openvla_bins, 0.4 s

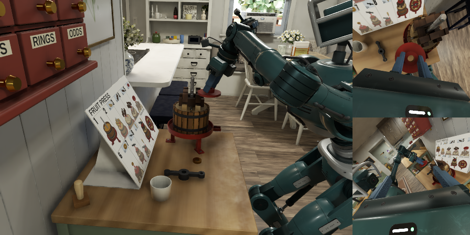R 298 -401 1207, -38 42 -82, -84 21 50, 110. L 120 -107 936, -35 73 58, 59 -31 75, 33. Base. Camera 550, 2 -92 -40

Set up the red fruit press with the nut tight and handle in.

128 128 128 128 128 128 255 122 82 155 128 128 128 0 128 128 128
